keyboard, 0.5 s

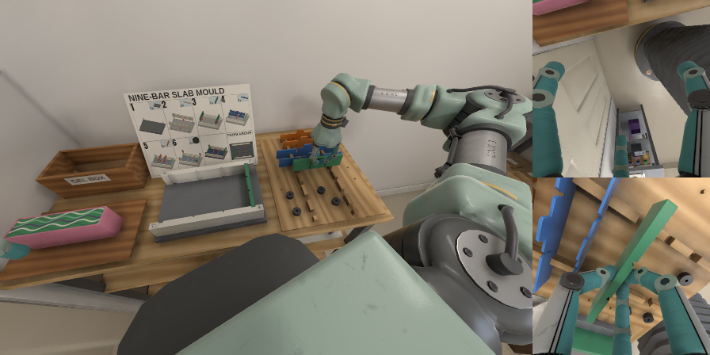R 189 451 456, 0 100 0, 18 0 -98, 8, tips 0 -16 147, 7 7 144, -8 7 144. L -403 241 35, 0 100 0, 88 0 47, 142, tips 0 82 147, 71 -41 147, -71 -41 147. Base. Head -28 50. Camera 541, 0 77 64, 100 0 0

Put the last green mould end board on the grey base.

R> a93 r42 s26 q17 j1 x8 thumb 0 1 0 index -6 3 -3 middle 5 3 -2
